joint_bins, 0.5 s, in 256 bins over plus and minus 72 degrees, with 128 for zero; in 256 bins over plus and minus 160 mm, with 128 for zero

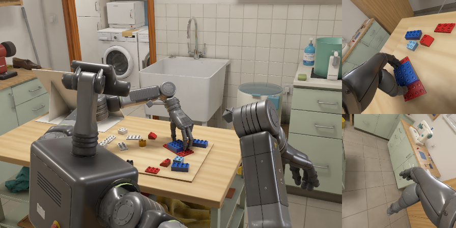R joints 146 89 -78 122 95 -111 42, 331 -407 231, 0 0 -100, 98 -20 0, 96, tips 15 -12 123, 21 106 124, 4 106 125, -13 107 122, -28 104 102. L joints 106 42 -91 64 128 -82 -71, 589 225 36, -1 0 -100, 4 100 0, 61, tips 14 -8 124, 24 -83 125, 6 -84 125, -10 -43 56, -22 -42 51. Torso joints 166. Base. Camera -295 -776 687, 60 71 -36, 76 -65 -3

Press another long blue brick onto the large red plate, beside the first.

128 128 128 128 128 128 128 255 128 128 128 128 128 128 128 128 128 128 128 128 128 128 128 126 130 133 125 134 126 125 207 129 135 128 128 120 128 128 120 128 128 128 131 128 129 131 128 128 128 128
